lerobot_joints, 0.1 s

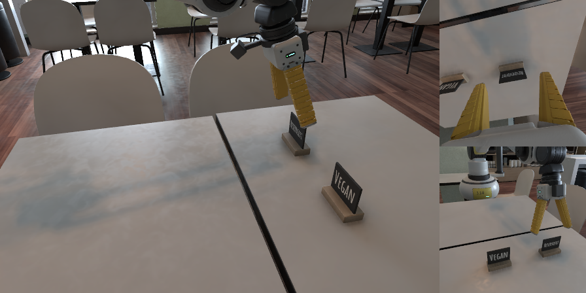R joints -10 70 106 -3 73 11, 878 141 842, 29 0 -96, 0 100 0, 111. Torso joints 59. Camera 601 -419 1149, 16 82 -55, 98 -21 -2
{"j1.pos": -10.3, "j2.pos": 70.1, "j3.pos": 105.6, "j4.pos": -3.0, "j5.pos": 73.4, "j6.pos": 10.9, "grip.pos": 100, "t1.pos": 58.6}

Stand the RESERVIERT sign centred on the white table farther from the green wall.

{"j1.pos": -10.3, "j2.pos": 70.6, "j3.pos": 105.7, "j4.pos": -3.0, "j5.pos": 73.3, "j6.pos": 10.8, "grip.pos": 100, "t1.pos": 58.6}
